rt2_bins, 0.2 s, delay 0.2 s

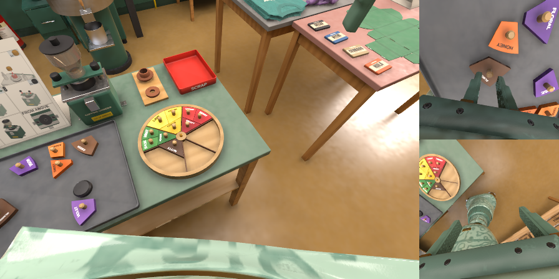R 361 -197 1285, 0 0 -100, 0 -100 0, 110. L 186 609 864, 2 -1 -100, 99 14 1, 28. Base. Camera 122 5 1396, 53 4 -85, 8 -100 0

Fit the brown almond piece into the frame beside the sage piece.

0 128 128 128 128 128 128 0 128 128 119 128 128 128 189 128 128 128
